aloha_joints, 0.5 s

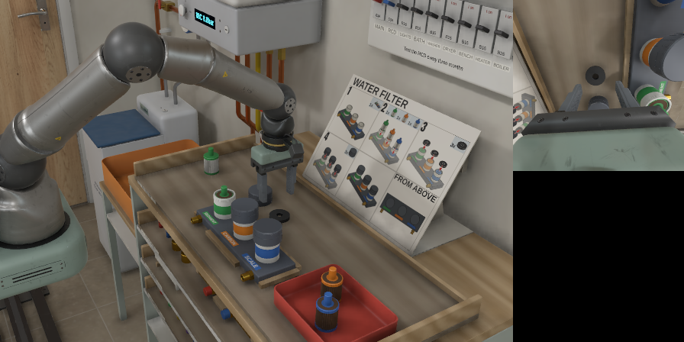R joints 53 46 52 97 -42 58 -77, 557 -167 82, 0 0 -100, -100 0 0, 63. Torso joints 524. Camera -64 -1145 752, 44 76 -47, 86 -50 0
[0.930, 0.806, 0.903, 1.687, -0.729, 1.016, -1.345, 0.57, 0.524]

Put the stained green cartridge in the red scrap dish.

[1.140, 0.536, 1.057, 2.022, -0.588, 0.926, -1.342, 0.23, 0.523]
